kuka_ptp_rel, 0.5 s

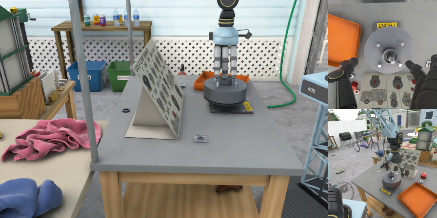R joints 48 10 14 125 -2 47 -92, 453 -271 166, -1 3 -100, 51 86 2, 133, tips 0 -80 176, 30 124 157, 0 77 178, -30 124 158. Torso joints 449. Base. Camera 1135 708 555, -35 -83 -44, -92 39 -1

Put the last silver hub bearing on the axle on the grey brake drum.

PTP_REL {A1 4.32, A2 6.83, A3 -5.16, A4 -9.16, A5 0.51, A6 3.47, A7 1.05}
GRIP(102.0)
SET_thumb({thumb_x 0.0, thumb_y 8.9, thumb_z 0.0})
SET_middle({middle_x 0.0, middle_y -17.5, middle_z -0.4})
